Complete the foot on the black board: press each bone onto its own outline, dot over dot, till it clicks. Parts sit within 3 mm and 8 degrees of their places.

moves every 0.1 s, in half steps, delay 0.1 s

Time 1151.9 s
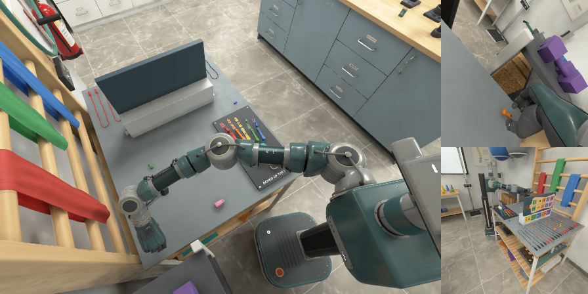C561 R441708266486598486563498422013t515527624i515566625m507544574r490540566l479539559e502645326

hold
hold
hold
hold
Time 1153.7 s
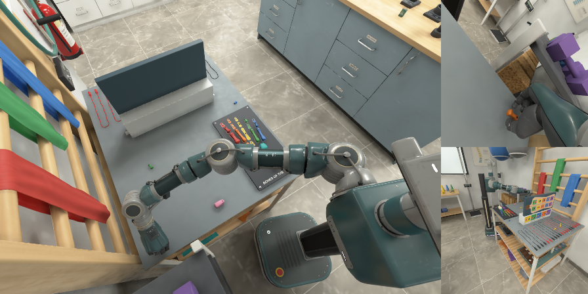C561 R442714265485598485565499424012t515527624i515566625m507544574r490540566l479539559e502649323

Rt500504500i500495500
Rt501505500i501495500
Rt501505500i501495500
Rt501506500i501495500
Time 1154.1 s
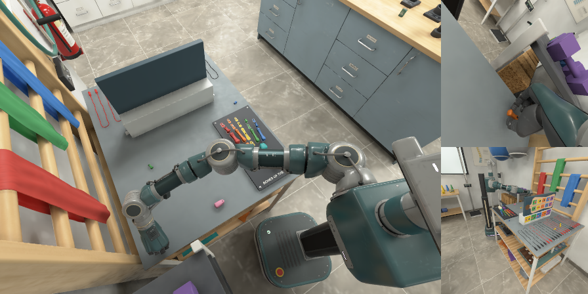C561 R442714266484598485565499424006t514530625i516559626m507544574r490540566l479539559e502649323

Rt501507500i500495500
Rt501505499i500497499
R504500499t502507497i501494497m500500497r500501498l500500498
R504482499500502500500r500500497e500488506
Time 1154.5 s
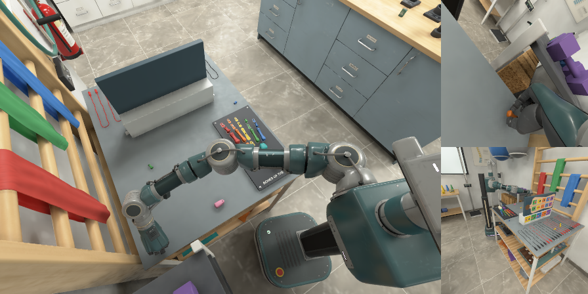C561 R442714266484598485565499424004t514532625i516557626m507544574r490540566l479539559e502649323

R506460503500506500500t501510498i501492498m500500497l500500497e500472523
R517440523500518500500t500508499i501493499m500500497r500500497
R534434551500528500500t500507499m500500497l500501498
R549442581500536500500m500500497
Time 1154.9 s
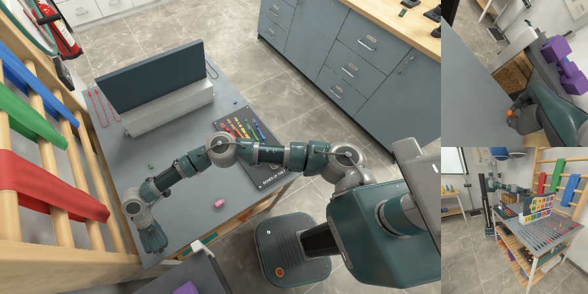C561 R444708267484598487560499420003t514533625i516557626m507544571r490540563l479539556e503644331

R559458599499542499500r499501499
R564472608499544499500e585476635
R567480608500542500500e593474619
R567486608500542500500e601478605
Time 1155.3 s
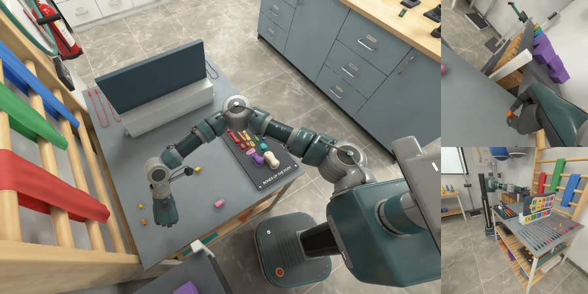C561 R455698288480598492534499406003t514533625i516557626m507544568r490541561l478540555e517637362

R566492609499542499500
R564494611499542499500t501507498i501492497
R566500612501544499500t501508498i501491497r500501499l501500499
R564500611501544499500m500500499
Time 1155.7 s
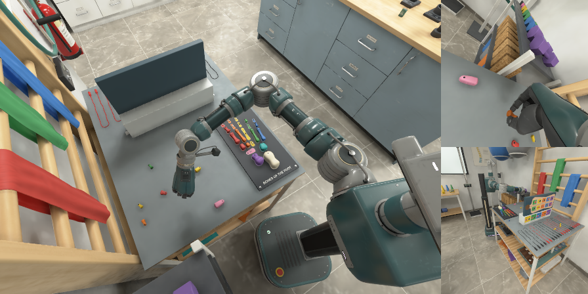C561 R468696313479598498502498400003t514532625i516557626m507544568r490541561l478540555e541634383

R564500611500542500500t501509498
R564504611500542500500r500500499l500500499
R564506611501544499500
R564506611501544499500
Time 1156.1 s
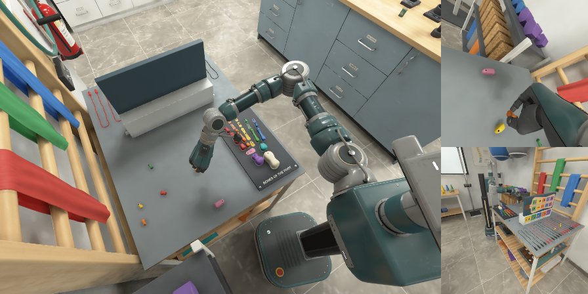C561 R482696338479598505470498405003t514532625i516557626m507544567r490541560l479540554e569634393

R564506611500542500500
R564510611500542500500e608496495
R564514611501544499500t500507498i501493498e599500489
R563516609501544499500l501500501
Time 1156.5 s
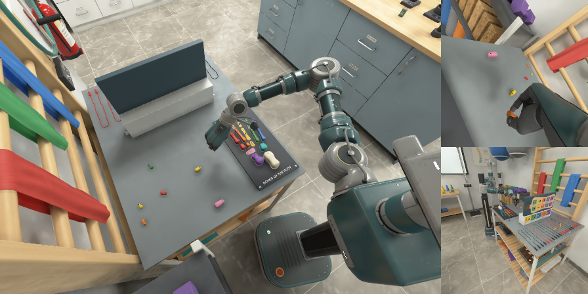C561 R497699366483598512438498422003t514532625i516557626m507544567r490541559l478540554e599633394

R560518606500542500500t501507498m500500501r500500501
R553520594500536500500
R545520579501532499500
R534518560501524499500
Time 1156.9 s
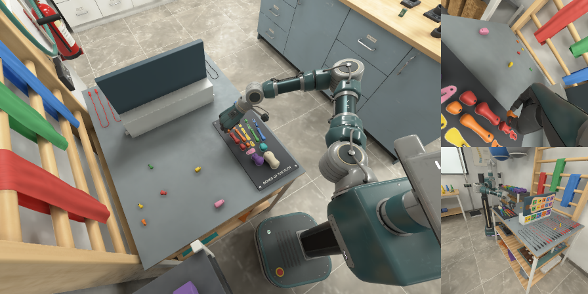C561 R508702386486598515419498441003t514533625i516557626m507544568r490541560l479540554e611632391

R524512541500518500500
R510504521
hold
R500500497503500500500
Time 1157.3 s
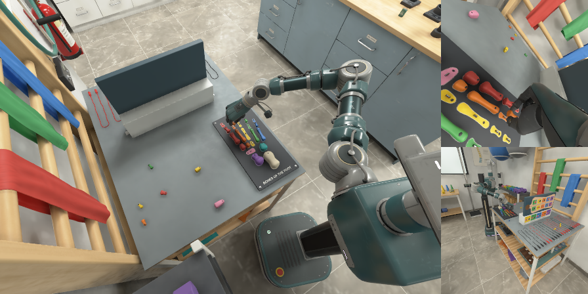C561 R513705396489598517412498453003t514533625i516557626m507544568r490541560l479540555e615631389

hold
hold
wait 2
R497500497
R496500496
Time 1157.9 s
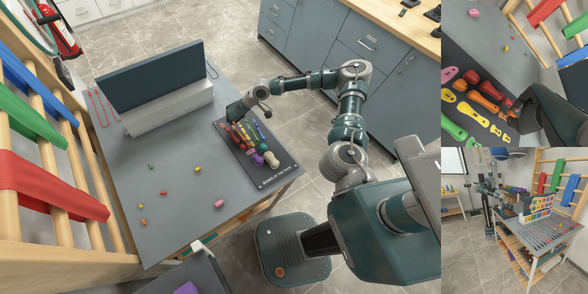C561 R514705396489598518412499453003t514533625i516557626m507544568r490541560l479540555e615631389

hold
hold
hold
R503506497496498499500
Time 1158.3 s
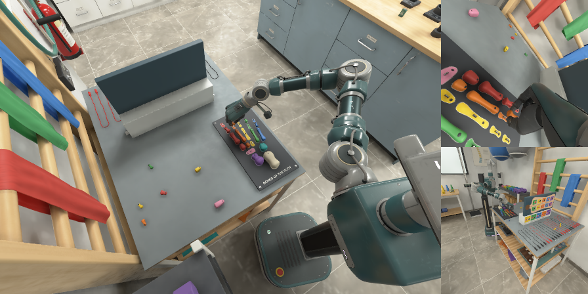C561 R513705396489598518412499453003t514533625i516557626m507544568r490541560l479540555e615631389

R506514494494496497500
R504518496
R501518499
R497516500
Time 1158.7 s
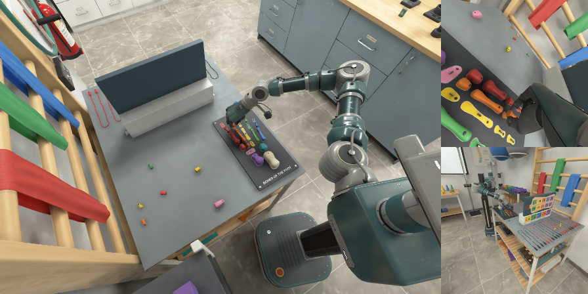C561 R514708395490598515413499452003t514533625i516557626m507544568r490541560l479540555e614632389

R497512500
R499508499
R499508499500500500500
R499504499
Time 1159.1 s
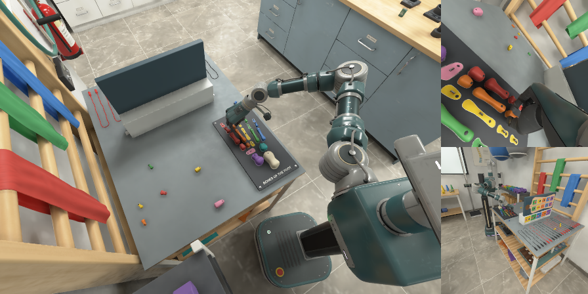C561 R514711396490598515413499451003t515532625i516557626m507544568r490541560l479540555e613633390

hold
hold
Rt499506499i501495499
Rt500502500i500498500
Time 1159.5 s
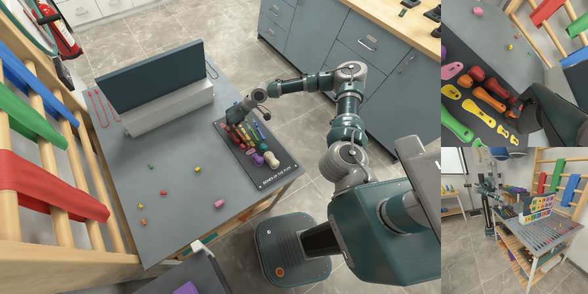C561 R514711396490598515413498451003t515532625i516556626m507544568r490541560l479540555e613633390

Rt500499500i500501500
Rt500499500
Rt500498499i500502499
Rt500498500i499503500
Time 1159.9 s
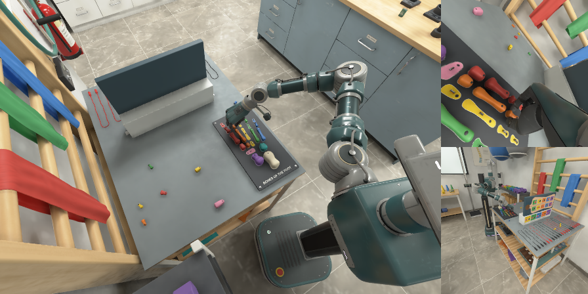C561 R514711396490598515413499451006t515530625i516558626m507544568r490541560l479540555e613633390

R500500497t500496500i499506500m500500501r500500501l500500501
Rt500499500m500499503r500500502l500499502
Rt501500499i500503499m500499504l500498503
Rt501502499r500500502
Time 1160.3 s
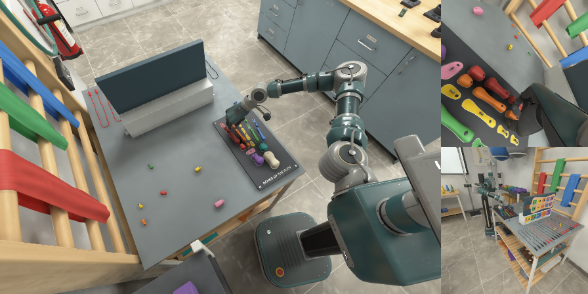C561 R514711396490598515413499451009t514528625i515562626m507543571r490541562l478539556e613633390

R500498497m499500502r500500502l500500502
R500492497t500502500m499500502r500500502
R500486497r500500502l501500502
R500482497
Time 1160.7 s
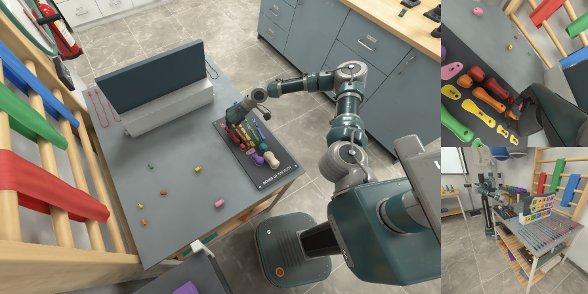C561 R514710396490598515413499451008t515530624i516563625m506543573r490541564l478539558e613633390

R499482499499500499500t500502500i500499500r500499502
R497490508487500490500t500504500i500497500
R494498514477500486500t500504500
R493502510482500490500t500504500i500496500
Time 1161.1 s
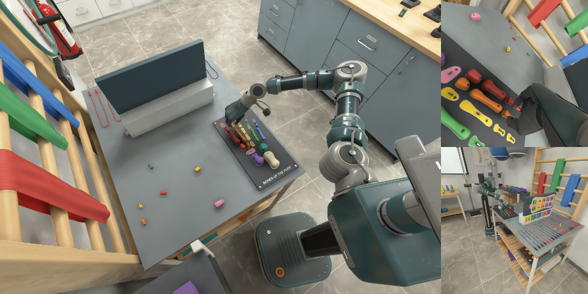C561 R514708397494599509412500452004t515533624i516561625m506543574r490540566l479539560e613633390

Rt500504500i500496500
R501500496i500496500
R503500497t500504500i501496500
Rt500504500i501496500
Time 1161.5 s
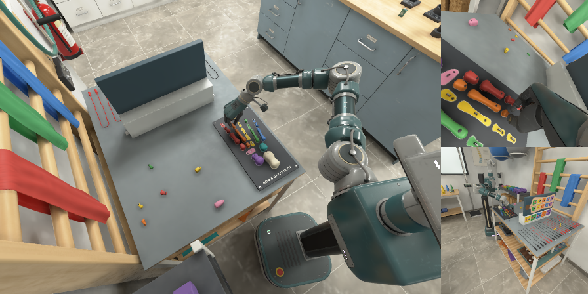C561 R513708397497600504413500452000t515538624i516556625m506543574r490540566l479539560e609634391

R500502500t500504500i501496500
R499506499t499504500i500496500
R500508497t500502499i500497499
R500514497t501507497i501493497m500500498r500500498l500501498
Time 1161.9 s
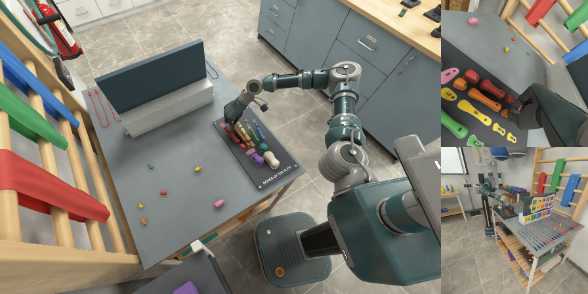C561 R513709398497600504412499452000t515541625i517553626m506543574r490540566l479539560e609634391

R500522497t501508497i501492497m500500497r500500497l500500498
R501524499t501509497r500500497l500500497
R501530499t501510497i501492497m501500497r500500497l500500497
Rt502511497i502491497m501500497r500500497
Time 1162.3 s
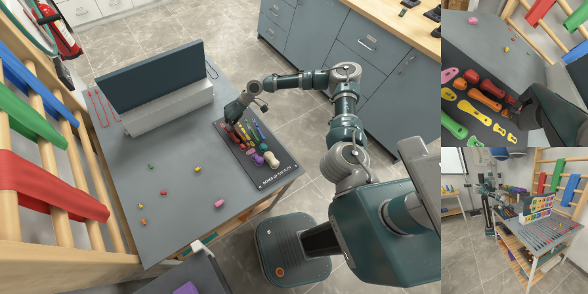C561 R513709398496600504412499452000t515542624i517551625m506543571r490540563l479539557e609635391

Rt502512496i502490496m500500497r500500497l501501498
Rt502513496i502489496m500500497r500500497l501501498
Rt502514495i502488495m500500497l501501498
R503526497m500500497r500501498l500501498
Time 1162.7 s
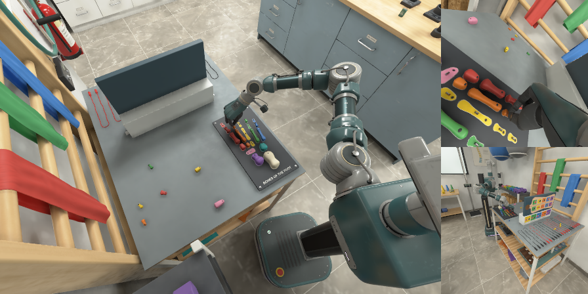C561 R513710398496600504412499452000t515542624i517550625m506543567r490540560l479540554e608635392

R503508497500498497500
R499484496t501514495m500501498r500501498l500500499
R476460481501496499500t501507497i500494497m500500501r500500501l500500501e491496503
R449442466503494503500t501494500i498506500m500500506r500498503l501499504
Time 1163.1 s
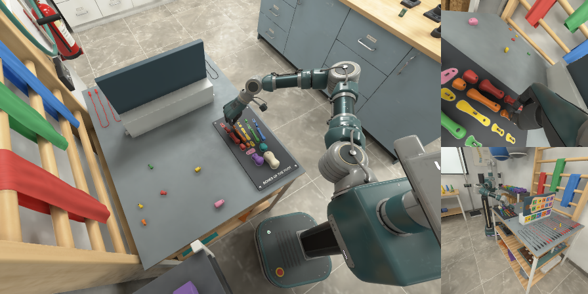C561 R511706397498600504413500450000t514542624i518551625m506544564r490541558l479541553e608634392

R418448449504492504500t501486500i498514500m500500509r500499507l500499504
R396466440506490503500t501486501i498514501m500500507l501498504
R384482437506488503500m500500502l500499503
R384490437504490504500i499504500m500500502r500500502
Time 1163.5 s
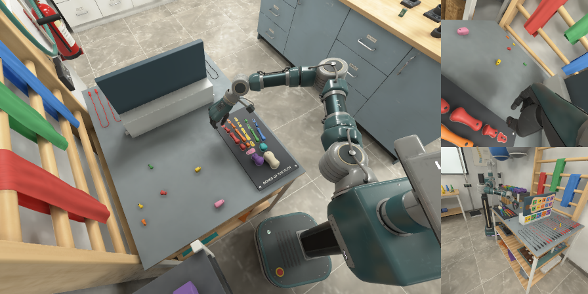C561 R493698387495600507416500445009t515529624i516564625m506544573r491540564l479539557e597633394

R386494436504490504500r500500502
R387498434504490504500l500500501
R387502434504490504500
R389504436503490506500
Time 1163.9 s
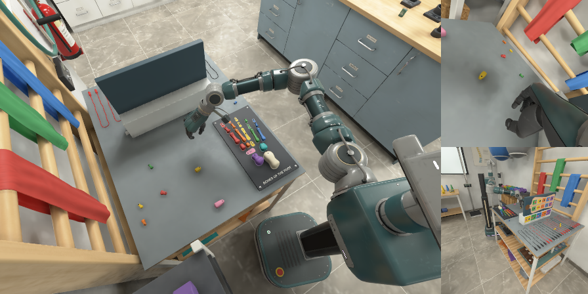C561 R468698373492599509421500439013t515527625i515566625m507544574r491540566l479539559e572633394

R390508437504490507500e384502468
R390512437506490506500
R390514437506490506500
R396524440504490504500
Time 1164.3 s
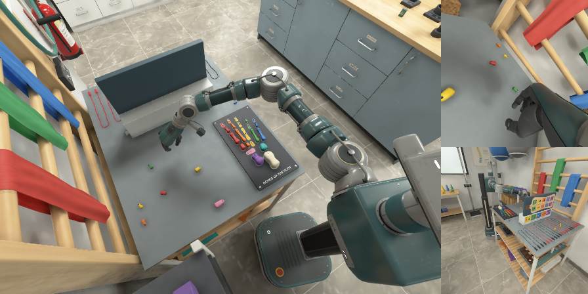C561 R440701358488599511427499432013t515527625i515566625m507544575r491540566l479539559e541635383

R407526449503492506500
R424528457503492506500e418522434
R445524467503494506500
R463516477
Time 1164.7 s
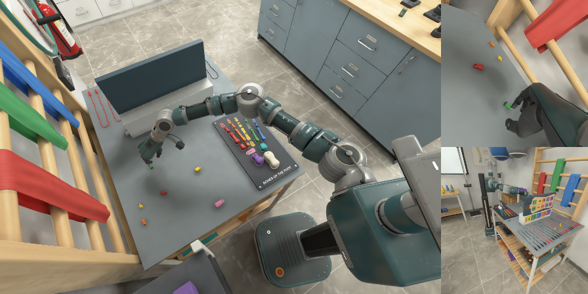C561 R424706349485598512431499428013t515527625i515566625m507544575r491540566l479539559e527639372

R483508489501498501500
hold
hold
hold
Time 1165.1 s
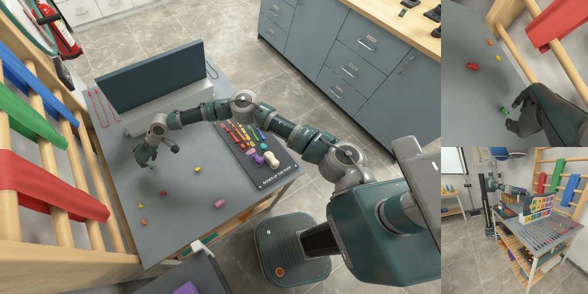C561 R420708347484598513432498427013t515527625i515566625m507544575r491540566l479539559e522641367

hold
hold
R506496497
hold
hold
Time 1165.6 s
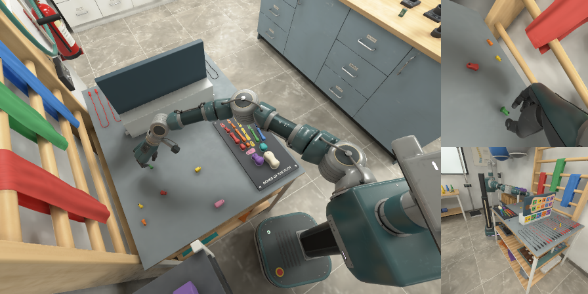C561 R420708347484598513432498427013t515527625i515566625m507544575r491540566l479539559e522641367

R503498500
hold
R503500497
R500510486501502501500
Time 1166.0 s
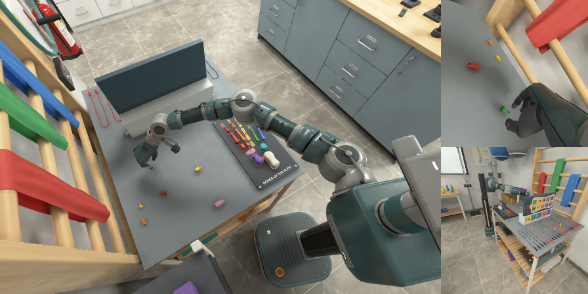C561 R420708347484598513432498427013t515527625i515566625m507544575r491540566l479539559e522641367

R499522479501504501500
R500528483
R501526493
R503518500
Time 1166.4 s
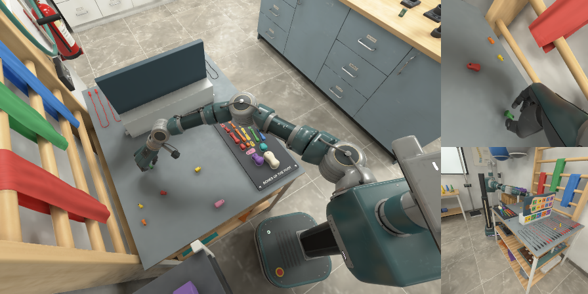C561 R419714344484598514430499428013t515527625i515566625m507544575r491540566l479539559e521643365

R504510499t500504500i500498500
R503504497t500506500i500496500
R503506497i500496500
Rt500507499i500496500
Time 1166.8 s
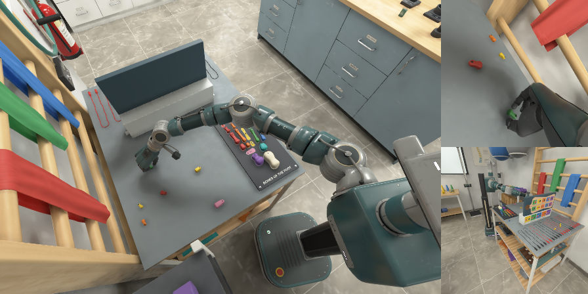C561 R420715345484598514430498428009t514529625i515564625m507544575r491540566l479539559e521644365

Rt500507499i500495500
Rt501507499
Ri500495500
Rt501503500
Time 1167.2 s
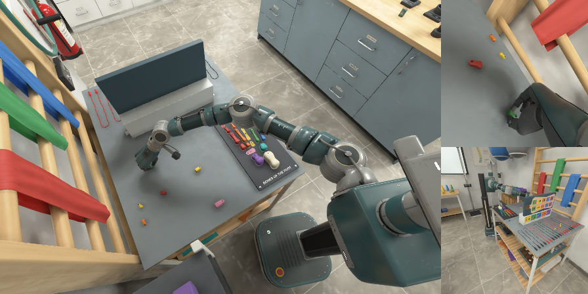C561 R420715345484598514430499428003t513533625i516559626m507544575r491540566l479539559e520644365

Rt502505499i501496499m500500499r499501499
R503502497t502507498i501495498m500500497r500500497l500501498
R504484499t502509498i501494498r500500497l501500497
R508458500499502501500i501494498m500500497r500500497l501500497
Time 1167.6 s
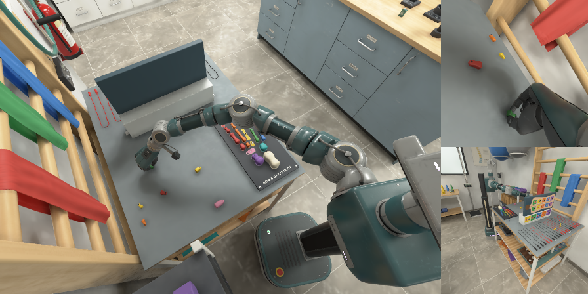C561 R420715345484598514430499428002t514533625i516558625m507544573r490540565l479539558e520644365

R532434510499506501500m500500497r500500497l501500498
R562428523500508500500t501506499i501494499m500500497l500501498e556454560
R593442537499510499500m500500497r500501498e580458573
R613460546499512499500
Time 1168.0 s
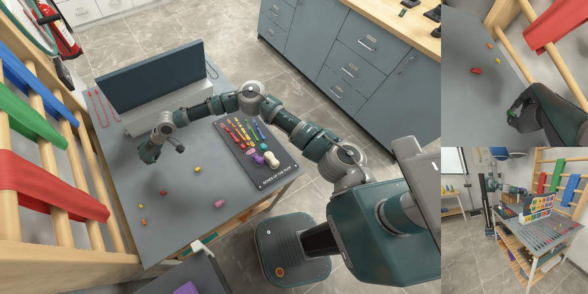C561 R428702348484598514427498431002t514534625i516558626m507544569r490540561l479540555e528637373

R623476553499512499500t501506498i501494498
R624484552499512499500t501507498i501493498
R624492552500512497500r499501499
R626496553500512497500m500500499l500501499
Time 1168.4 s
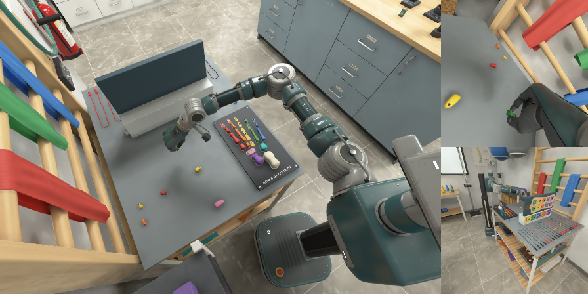C561 R454697360486598515421497439002t514534625i516558626m507544568r490541561l479540555e553633389

R627500555500512497500i501493497r500501499
R627502555499512499500e633508512
R626506553499512499500e632510502
R626508553499512499500e629508491
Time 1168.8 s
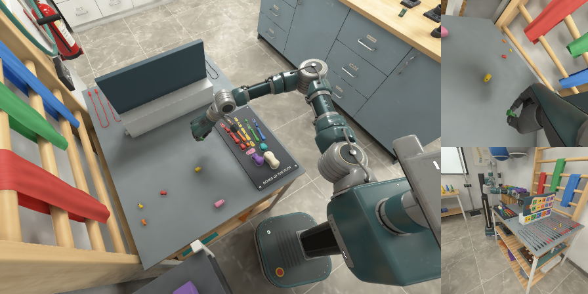C561 R481697372487598515416498446002t514534625i516558626m507544567r490542560l478541554e581634395

R624510555500512497500e626508480
R623512553500512497500
R621518552499512499500
R620524550499512499500t501506499i500495499e609510454
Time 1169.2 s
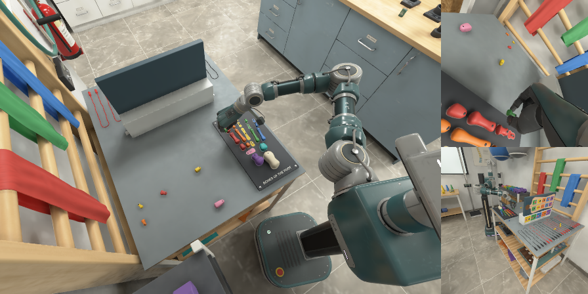C561 R507700384490598516411498454002t514534625i516558625m507544567r490542560l479541554e610636391

R607524546500512497500
R589522539500510497500t501506498m500500501l500499501
R566520527i501494498r500500501
R547516519500504500500
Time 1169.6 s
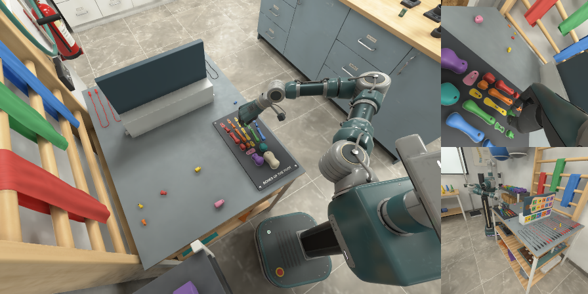C561 R529705394492598516408498461002t514534625i516558626m507544567r490542560l478540554e630637381

R523510509
hold
hold
hold
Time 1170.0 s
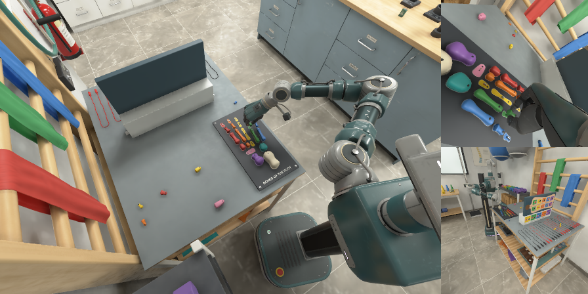C561 R534706396491598516407498462002t514534624i516558626m507544568r490542560l478540555e635638378

R499498499
hold
R497500500
hold
hold
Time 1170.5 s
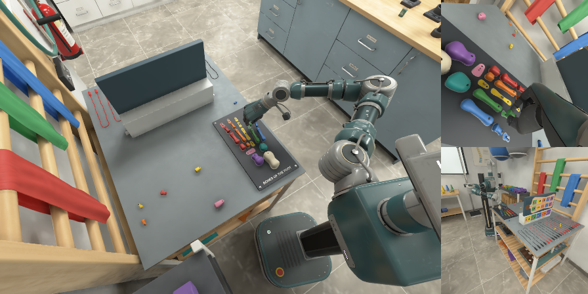C561 R533706396492598516407498462002t514534624i516558626m507544568r490542560l478540555e635638378

R497500497
hold
hold
R497504497499498496500
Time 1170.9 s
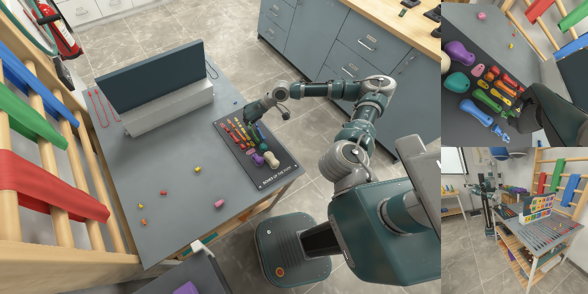C561 R533707396492598516407498462002t514534624i516558626m507544568r490542560l478540555e635638378

R496510499497496494500
R496514499
R497512497499500499500
R497510500
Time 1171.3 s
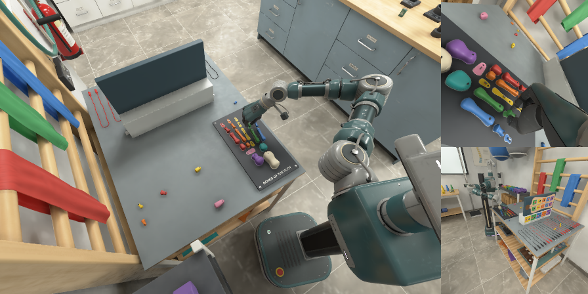C561 R533709396494599514408500461002t514534624i516558626m507544568r490542561l478540555e633638380

R496510501
R497510500
R500508497
hold
